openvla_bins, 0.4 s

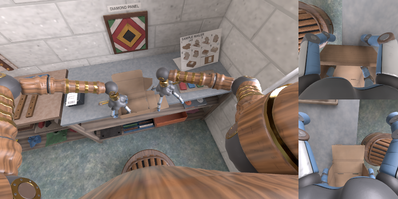R 138 -23 958, 20 45 87, -49 81 -31, 195, tips 0 -131 164, 131 0 165, 0 131 165, -131 -1 165. L -221 76 944, 1 50 87, -88 -40 24, 107, tips 0 64 179, 64 0 179, 2 -62 179, -67 0 179. Base. Camera 1693, 0 -51 -86

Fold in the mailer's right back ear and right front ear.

120 128 126 128 126 130 255 128 136 134 121 128 133 128 130 126 135 128 133 128 128 128 128 128 128 139 128 128 128 128 128 128 126 126 128 130 128 128 128 128 128
